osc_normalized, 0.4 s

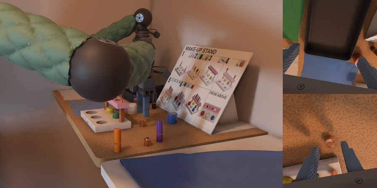R 701 -202 54, 0 0 -100, 0 -100 0, 42. L 859 174 174, 0 0 -100, 0 -100 0, 110. Base. Camera 282 -1177 354, 38 90 -22, 92 -39 0

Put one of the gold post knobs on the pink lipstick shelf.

[0.002, 0.001, -0.196, 0.000, 0.000, 0.000, 0.24, 0.000, 0.000, 0.000, 0.000, 0.000, 0.000, -1.00, 0.000, 0.000, 0.000]
